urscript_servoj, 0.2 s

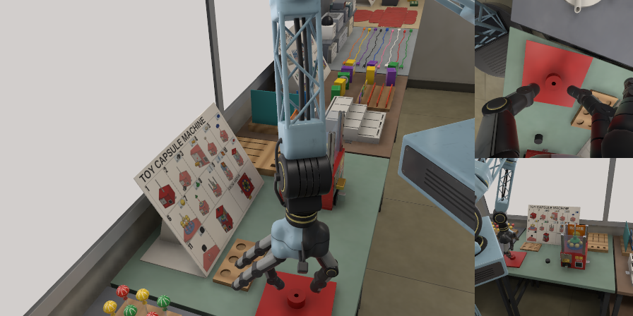R joints -41 55 25 134 -113 22 105, 242 389 76, 2 3 -100, 44 90 4, 52, tips 0 -39 176, 30 124 157, 0 36 178, -30 125 157. Torso joints 695. Camera -342 672 785, 82 -24 -52, -32 -94 -7
servoj([-0.7172, 0.9638, 0.4326, 2.3361, -1.9656, 0.3779, 1.8359])
rq_move(168)
set_thumb([0.000, -0.039, 0.176])
set_index([0.030, 0.124, 0.157])
set_middle([0.000, 0.036, 0.178])
set_ring([-0.030, 0.125, 0.157])
set_torso([0.695])

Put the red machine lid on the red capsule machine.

servoj([-0.7036, 1.0063, 0.4369, 2.3167, -2.0024, 0.3989, 1.8517])
set_index([0.030, 0.125, 0.157])
set_middle([0.000, 0.037, 0.178])
